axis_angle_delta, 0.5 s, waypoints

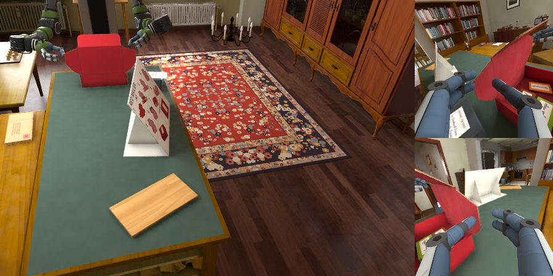R 704 -262 186, 76 63 -14, 64 -77 0, 27, tips 0 -23 145, 12 22 147, -12 21 147. L 710 121 222, 69 -69 -23, -72 -63 -30, 28, tips 0 23 145, 12 -22 147, -12 -23 146. Base. Camera 2459 -90 942, -74 29 -61, 32 95 6

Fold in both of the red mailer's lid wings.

right position: 0.1 -0.1 0.1; rotation: 0.42 -0.56 -0.71 0.3; gripper: 2.8; thumb: 0.0 0.0 0.0; index: 0.0 0.0 0.0; middle: 0.0 0.0 0.0
left position: 3.2 3.3 -3.4; rotation: -0.87 0.50 -0.03 18.0; gripper: 2.8; thumb: 0.0 0.0 0.0; index: 0.0 0.0 0.0; middle: 0.0 0.0 0.0
base: 0.0 0.0 0.0
